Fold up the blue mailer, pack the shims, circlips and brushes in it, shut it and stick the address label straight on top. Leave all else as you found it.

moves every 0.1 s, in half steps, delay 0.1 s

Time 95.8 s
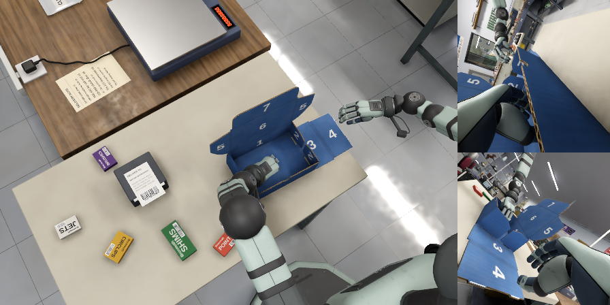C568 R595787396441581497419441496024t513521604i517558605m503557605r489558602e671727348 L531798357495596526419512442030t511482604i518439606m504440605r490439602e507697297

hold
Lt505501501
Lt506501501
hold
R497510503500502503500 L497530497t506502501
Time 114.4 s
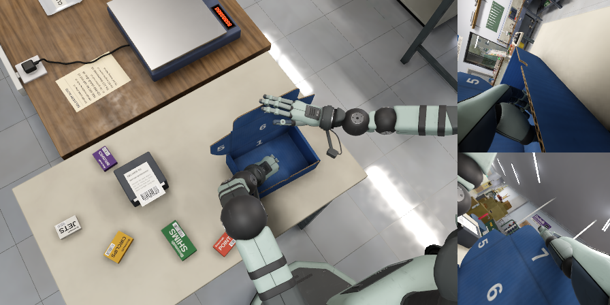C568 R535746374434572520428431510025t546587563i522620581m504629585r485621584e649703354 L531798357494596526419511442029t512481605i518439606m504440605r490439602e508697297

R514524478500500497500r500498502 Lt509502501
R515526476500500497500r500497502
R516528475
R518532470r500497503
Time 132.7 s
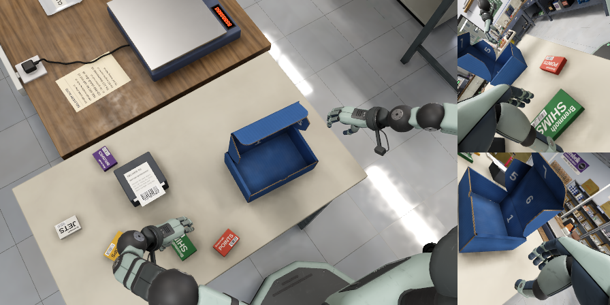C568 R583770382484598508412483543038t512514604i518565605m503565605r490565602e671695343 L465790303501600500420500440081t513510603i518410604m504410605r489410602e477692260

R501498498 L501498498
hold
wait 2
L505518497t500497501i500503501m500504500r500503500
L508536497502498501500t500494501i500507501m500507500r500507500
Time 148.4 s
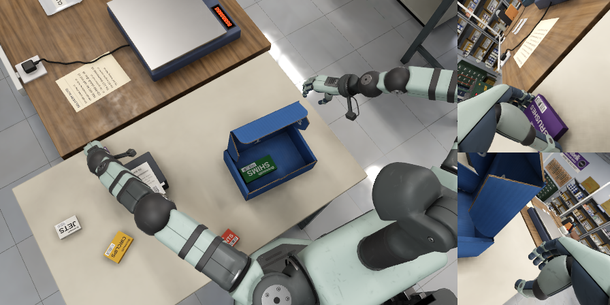C568 R567770407484598508412483544038t512514604i518565605m503565605r490565602e655695368 L405798367500600500562500422071t513504605i518417606m503424605r489424602e462715302

Lm500505500r500503500
Lt499491501
Lm500506500r501503500
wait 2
L501482498
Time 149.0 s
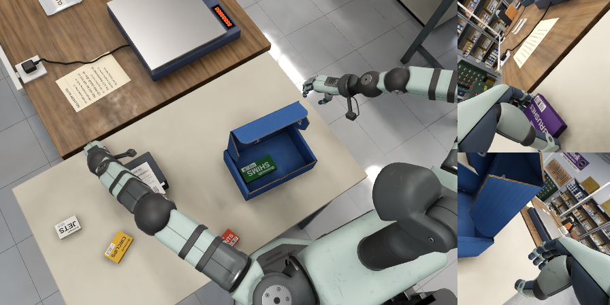C568 R567770407484598508412483544038t512514604i518565605m503565605r490565602e655695368 L405798367500600500562500422068t513502605i517419607m503424605r489424602e462715302

L501462498
L501442498
L504430495
L505422494
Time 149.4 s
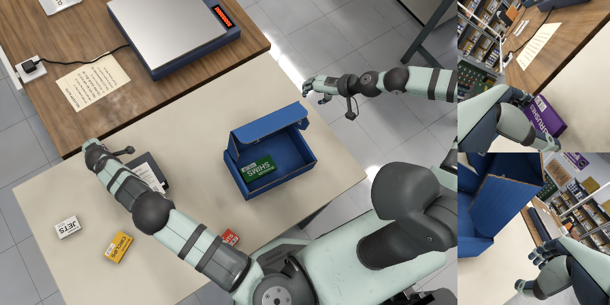C568 R566770407485598508412483544038t512514604i518565605m503565605r490565602e655695368 L405790367500600500562500422068t513502605i517419607m503424605r490424602e463707300

L506422492t498492501m501506499
L505436491
L505452494
L504474495
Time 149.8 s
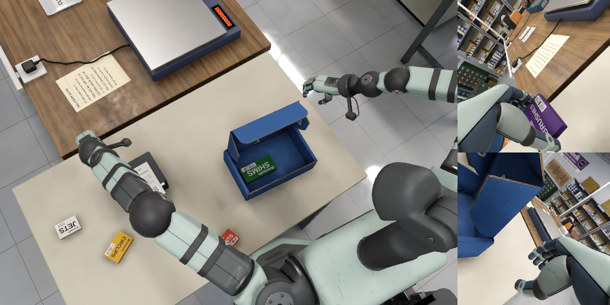C568 R567770407484598508412483544038t512514604i518565605m503565605r490565602e655695368 L405775366500600500562500422068t513502605i517419607m503424605r490424602e464696297

L503490497
hold
hold
B496500500
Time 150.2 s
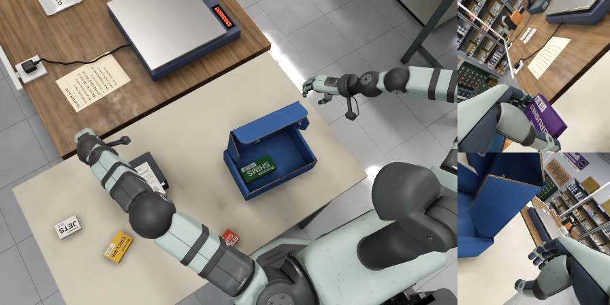C568 R566770407484598508412483544038t512514604i518565605m503565605r490565602e655695368 L406773365500600500562500422068t513502605i517419607m503424605r490424602e464696297

B484499500
B468497500
B455496500
B449496500
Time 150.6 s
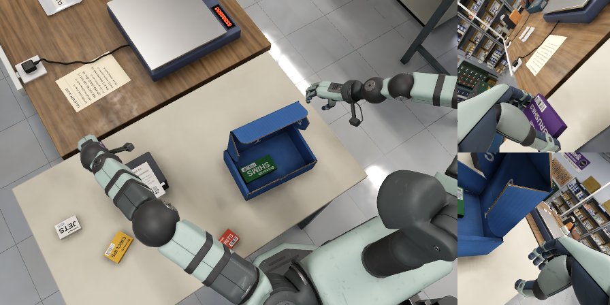C568 R572771397485599507412483544038t512514604i518565605m503565605r490565602e662695358 L411774356500600499562499422068t513502605i517419607m503424605r490424602e471695285

B450496500
B457497500
B470498500
B487499500
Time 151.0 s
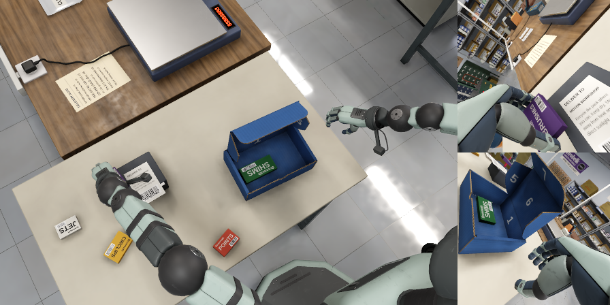C568 R583770379484598508412482543038t512514604i518565605m503565605r490565602e671695342 L423772338500600500562500422068t513502605i517419607m503424605r490424602e480696271

hold
hold
hold
hold
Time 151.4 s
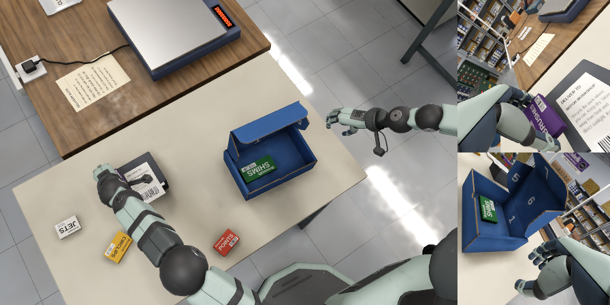C568 R582771381485599507412483544038t512514604i518565605m503565605r490565602e671695342 L422774340500600499562499422068t513502605i517419607m503424605r490424602e481696270

hold
hold
hold
hold
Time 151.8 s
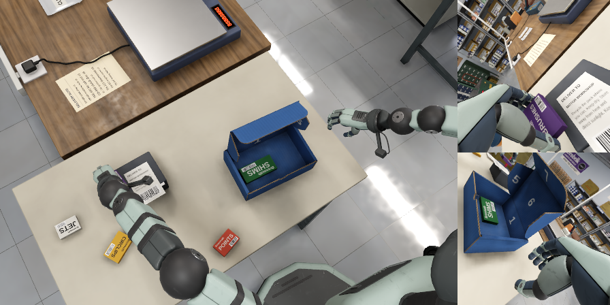C568 R583770380484598508412482544038t512514604i518565605m503565605r490565602e671695342 L422773338500600500562500422068t513502605i517419607m503424605r490424602e481696270

hold
L525500498500502500500
L554502499
L581502498500504500500
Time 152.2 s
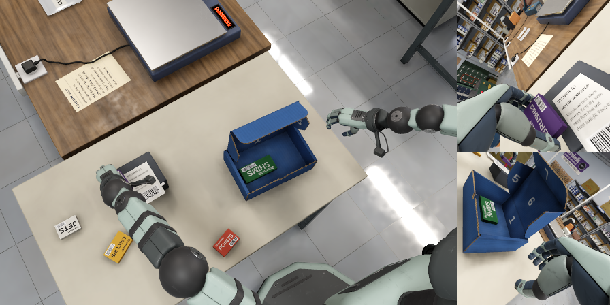C568 R583770380485598508412483544038t512514604i518565605m503565605r490565602e671695342 L427774339500600500562500421068t513502605i517419607m503424605r490424602e482692269

L600502496500506500500t498493501m500506500r500503500
L609500493500506500500
L613496488500506500500
L612494483500508500500
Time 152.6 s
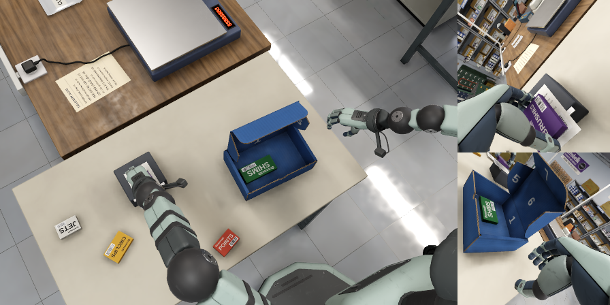C568 R583770380484598508412483544038t512514604i518565605m503565605r490565602e671695342 L450774338500600500558500419068t512503605i517419607m503424605r489424602e487681267

L612492480
L610490478500506500500r500502500
L611488481500506500500
L610490486500506497500t499492501
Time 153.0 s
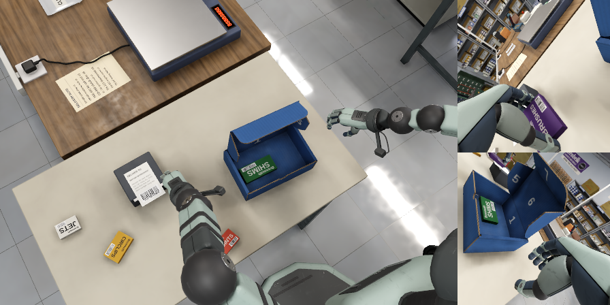C568 R583770380484598508412483544038t512514604i518565605m503565605r490565602e671695342 L474773334499600500555501416068t512503605i517419607m503424605r489424602e495672266

L610490488498506499500
L610490494500506500500
L611492503500506500500e552482528
L609494511498506499500e558490537
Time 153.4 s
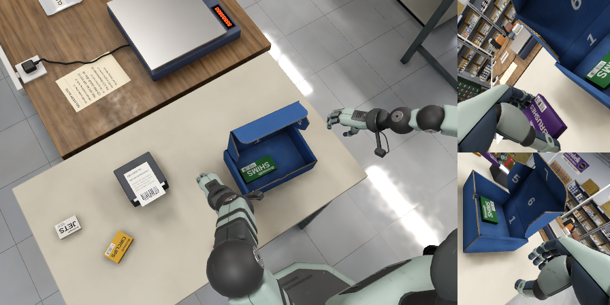C568 R583770380484598508412483544038t512514604i518565605m503565605r490565602e671695342 L498771333499600500551501414068t512502605i517419607m503424605r489424602e506667270

L605498521498506499500
L602502534
L597508546501504498500
L590510561501504498500
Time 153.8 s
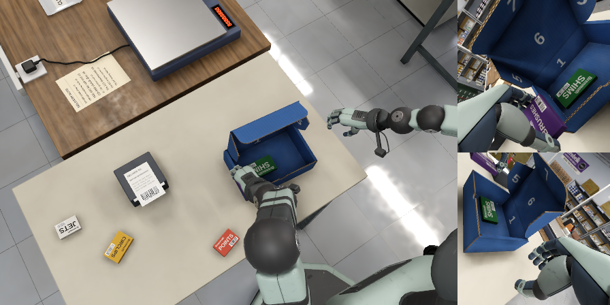C568 R583770380484598508412483544038t512514604i518565605m503565605r490565602e671695342 L520772341500600500548500412068t512502605i517419607m503424605r489424602e521667281

L581512569
L571514577500502500500
L566514580500504500500e538552551
L554510575e512558547
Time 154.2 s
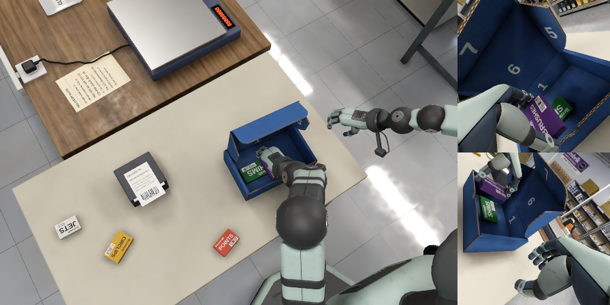C568 R583770380484598508412483544038t512514604i518565605m503565605r490565602e671695342 L537775358500600499546500411068t512502605i517419607m503424605r489424602e533675292

L544510566e503560542
L528520547e500558537
L518532528e497556531
L508550512e485562530
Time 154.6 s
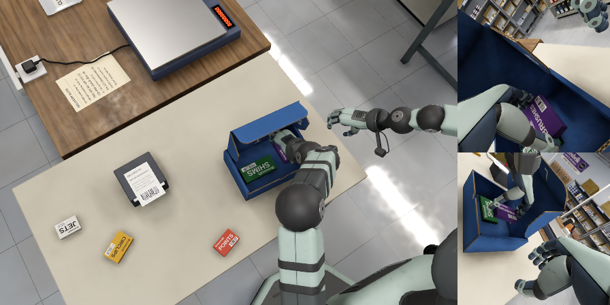C568 R583770380484598508412483544038t512514604i518565605m503565605r490565602e671695342 L545780370500600499546499411068t512502605i517419607m503424605r489424602e533687299

L500566503e478570529
L498568499e481568523
L498560496e493556518
L500544497
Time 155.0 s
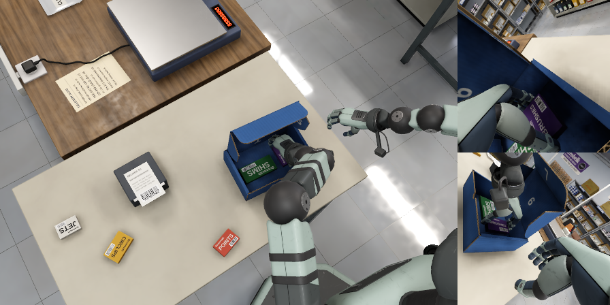C568 R583771380484598508412483544038t512514604i518565605m503565605r490565602e671695342 L545794370500600499546499411068t512502605i517419607m503424605r489424602e529701304

L501528496
L500514494
Lt500493501r500503501
L500500497
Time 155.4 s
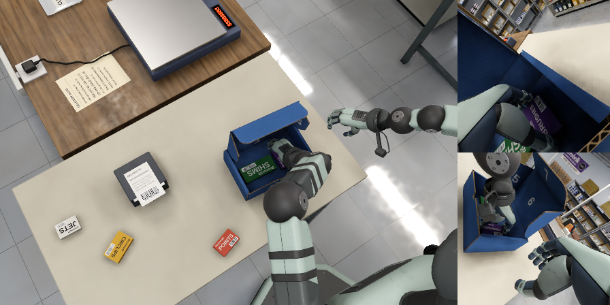C568 R583770380484598508412482544038t512514604i518565605m503565605r490565602e671695342 L545798370500600500546500411068t512503605i517419607m503424605r489424602e530703305

hold
Lt500494501m501504500r500502500
Lt500498500m500501500r500501500
Lt499500500m500499500r500499500
Lt499501500i500499500
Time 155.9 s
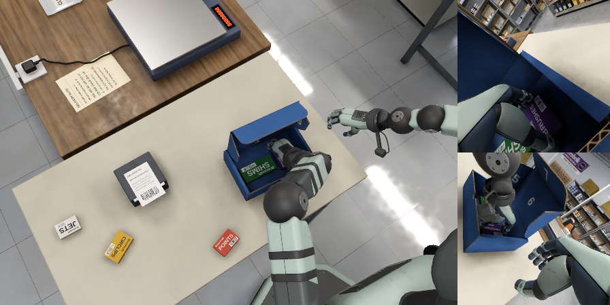C568 R583770380484598508412483544038t512514604i518565605m503565605r490565602e671695342 L545798370500600500546500411070t513504605i517419607m503424605r489424603e530703305

Lm500499500r500499500
Lt500501500i500498499m500498500r500498500
Lt500502500m500496501r500496500
Lt500504499i500496499m500491500r500492500
Lt500504499i500493498m500486500r500490500
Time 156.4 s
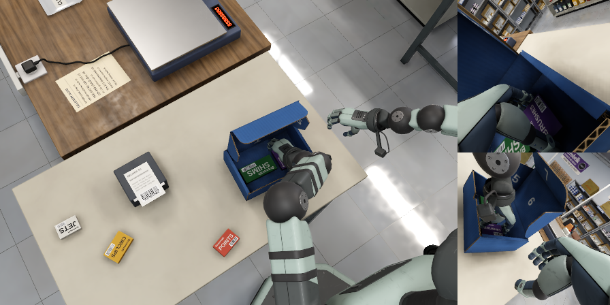C568 R583770380484598508412483544038t512514604i518565605m503565605r490565602e671695342 L545798370500600500546500411075t513507604i517419607m503420606r489419603e530703305

Li500492498m500484499
Lm501488498r501495499
L498498499
Lm500502500
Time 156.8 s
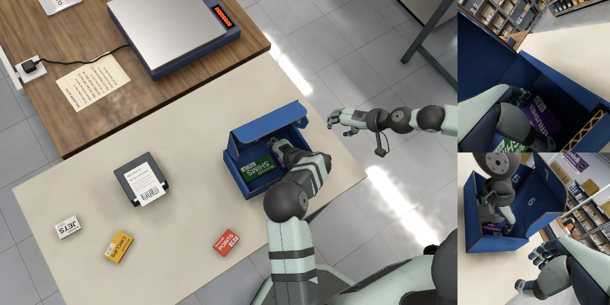C568 R583770380484598508412483544038t512514604i518565605m503565605r490565602e671695342 L545798370500600500546500411081t513510603i517411604m504404604r490410602e530704305

Lm500506501
L498492496
L498476496
L500456497
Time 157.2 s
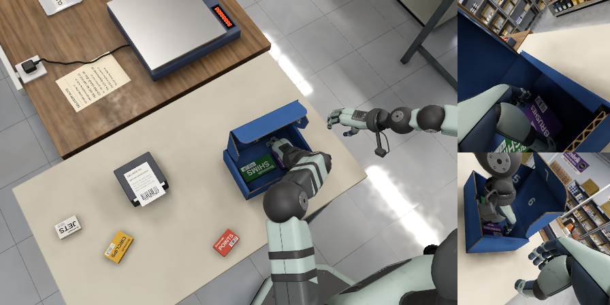C568 R583770380484598508412483544038t512514604i518565605m503565605r490565602e671695342 L545796370500600500546500411081t513510603i517411604m504410605r490410602e530702305

L500434497
L500420494
L496430489
L491448482500498500500
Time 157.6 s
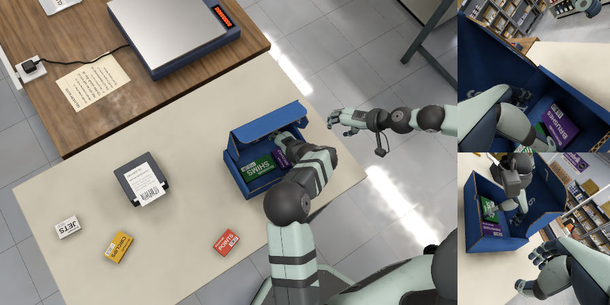C568 R583770380484598508412482544038t512514604i518565605m503565605r490565602e671695342 L545781369500600500546500411081t513510603i517411604m504410605r490410602e528691301

L481468470500496500500
L470482456500494500500
L455492435500492500500
L444494421500490500500
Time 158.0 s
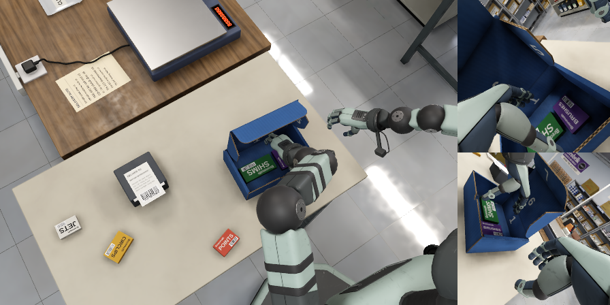C568 R583770380484598508412483544038t512514604i518565605m503565605r490565602e671695342 L539777360500600500550500413081t513510603i517411604m504410605r490410602e522684296

L431496415500488500500e437478462
L425498418500488500500e434482460
L421500423500488500500e437486457
L416500429500488500500e437490454
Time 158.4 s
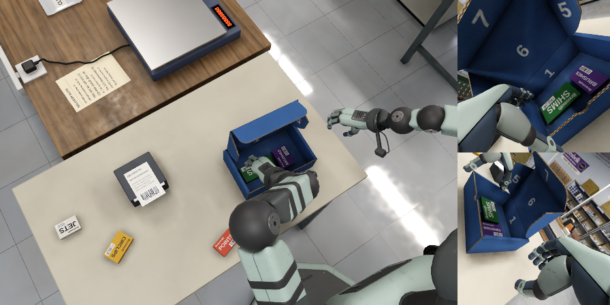C568 R583770380484598508412482544038t512514604i518565605m503565605r490565602e671695342 L523777343500600500557500418081t513510603i517411604m504410605r490410602e508680286

L411502435500486500500e435496450
L406504441500486500500
L404506447500488500500
L400508454500488500500
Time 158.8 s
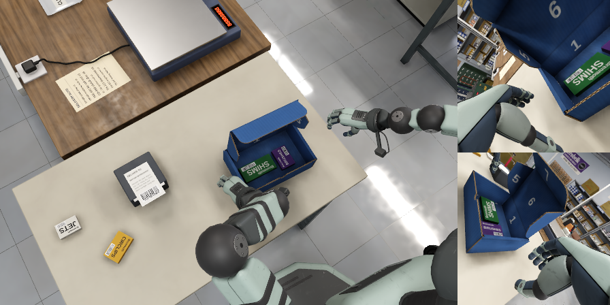C568 R583770380484598508412483544038t512514604i518565605m503565605r490565602e671695342 L502778330500600501565500424081t513510603i517411604m504410605r490410602e494679274

L398510460499486502500
L396512464499486502500
L397512467500486500500e448528437
L397512470500486500500e454532443
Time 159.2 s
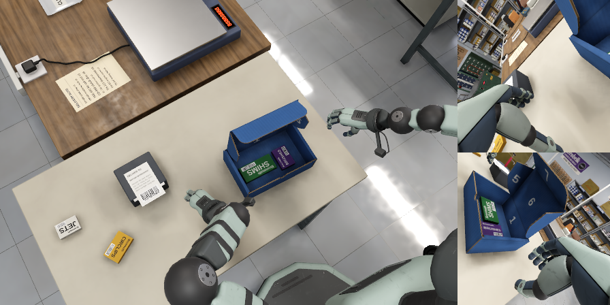C568 R583770380484598508412483544038t512514604i518565605m503565605r490565602e671695342 L480780322500600500572500431081t513510603i517411604m504410605r490410602e482683260

L395514469500486500500
L397516467502486501500
L398518466502486501500
L399518464500486500500
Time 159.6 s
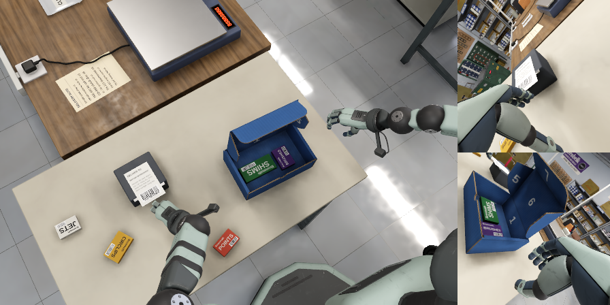C568 R583770380484598508412483544038t512514604i518565605m503565605r490565602e671695342 L457784316500600500579500439081t513510603i517411604m504410605r490410602e475690248

L400518460500486500500
L404518455499486502500
L407516452499484502500e485530471
L412514452502486501500e487530476
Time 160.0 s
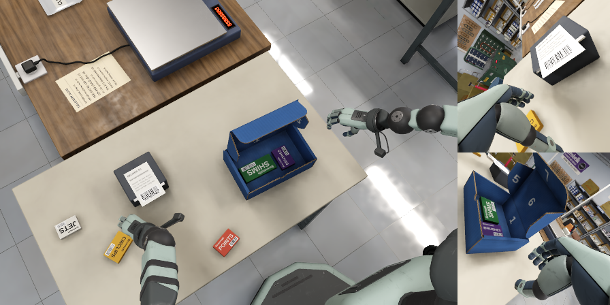C568 R583770380484598508412483544038t512514604i518565605m503565605r490565602e671695342 L435788306500600500586500448081t513510603i517411604m504410605r490410602e471696241

L430512459502488501500e490524484
L451508468500490500500
L475504484
hold
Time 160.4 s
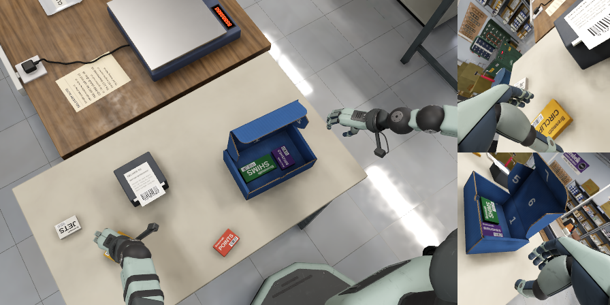C568 R583770380484598508412483544038t512514604i518565605m503565605r490565602e671695342 L423791299501600500589499454081t513510603i517411604m504410605r490410602e469699238

hold
hold
hold
hold
L498516496t500497501i500506501m500504500r500504500
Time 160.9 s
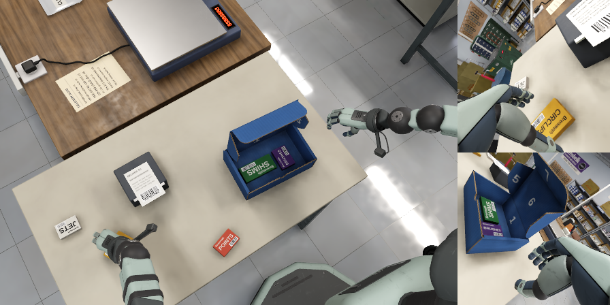C568 R583770380484598508412483544038t512514604i518565605m503565605r490565602e671695342 L423790300500600500589500454081t513510603i517411604m504410605r490410602e469699238

L497534492t500494501i500508501m500508500r500508500
L497540492t500491501i500507501m500510500r500506500
L500536494t500494500i500505500m500506500r500505500
L501520498t500496500m500504500r500505500
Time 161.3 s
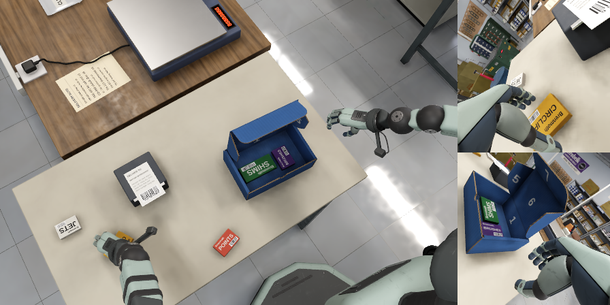C568 R583770380484598508412483544038t512514604i518565605m503565605r490565602e671695342 L423798299500600500589500454071t513503605i517419605m504419605r490417602e468703240

Lt500491501i500506500m500503500
Lt500479500i500512500m500507500
L503500497500500500500t500501500i500499500m500502501
Lt500506499
